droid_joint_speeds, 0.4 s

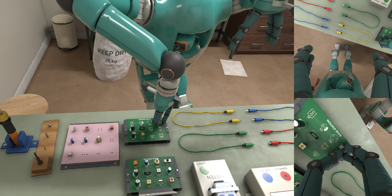R joints -39 136 59 111 -67 67 98, 428 -264 41, -11 4 -99, -62 78 10, 1, tips 0 -9 146, 12 11 147, -12 7 145. L joints 150 46 -82 89 -56 97 -12, 439 -3 297, 0 0 -100, 0 -100 0, 126, tips 0 75 145, 12 -74 147, -12 -74 147. Torso joints 363. Camera 815 -505 547, -67 32 -68, 37 93 7

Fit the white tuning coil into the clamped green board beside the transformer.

[0.05, -0.02, 0.01, 0.00, 0.03, 0.05, -0.01, 0.91, 0.000, -0.011, 0.000, 0.000, 0.006, -0.003, 0.000, 0.013, 0.003, 0.00, 0.00, 0.00, 0.00, 0.00, 0.00, 0.00, 0.00, 0.000, 0.000, 0.000, 0.000, 0.000, 0.000, 0.000, 0.000, 0.000, 0.000]
